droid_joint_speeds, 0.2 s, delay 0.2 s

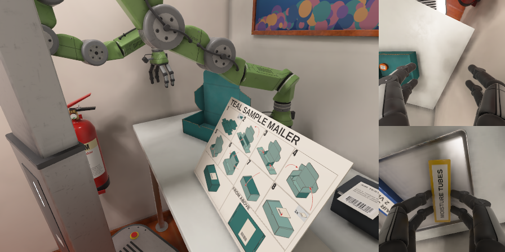R joints 28 31 19 23 25 -87 -50, 544 -443 32, 0 0 -100, 68 73 0, 31, tips 19 -24 145, 18 23 145, -18 23 145, -18 -23 146. L joints -9 -22 80 52 54 -140 -34, 481 132 238, 2 0 -100, 12 99 0, 103, tips 18 60 147, 18 -59 147, -18 -60 147, -18 60 147. Torso joints 826. Base. Camera -257 -682 490, 68 60 -42, 64 -77 -7

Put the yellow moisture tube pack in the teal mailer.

[-0.07, -0.59, 0.87, 0.38, 0.40, -0.90, 0.44, 0.87, 0.000, 0.000, 0.000, 0.000, 0.000, 0.000, 0.000, 0.000, 0.000, 0.000, 0.000, 0.000, 0.00, 0.02, -0.02, 0.00, -0.01, 0.01, -0.01, 0.18, 0.000, 0.000, 0.000, 0.000, 0.000, 0.000, 0.000, 0.000, 0.000, 0.000, 0.000, 0.000, 0.004, 0.000, 0.000, 0.00]
